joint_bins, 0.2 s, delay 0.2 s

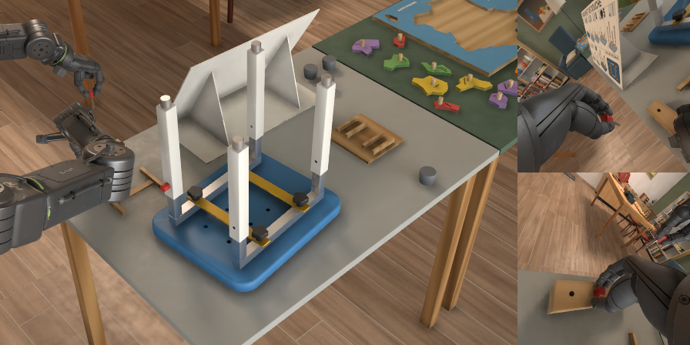R joints 66 2 -92 61 50 -43 34, 579 110 57, -1 0 -100, 79 62 0, 22, tips 13 20 105, 20 54 106, 5 56 105, -8 34 55, -18 33 50. L joints 79 30 -91 63 74 -44 16, 691 158 162, 1 0 -100, -93 38 -1, 8, tips 13 -27 104, 20 -46 105, 5 -49 105, -9 -36 47, -18 -35 43. Torso joints 704. Base. Camera -378 -938 1203, 65 38 -66, 51 -86 1

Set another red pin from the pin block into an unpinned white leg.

128 128 128 128 128 128 128 0 127 130 128 128 124 127 128 126 128 128 128 128 128 128 128 128 128 128 128 128 128 128 0 128 128 128 128 128 128 128 128 128 128 128 128 128 128 128 128 128 128 128
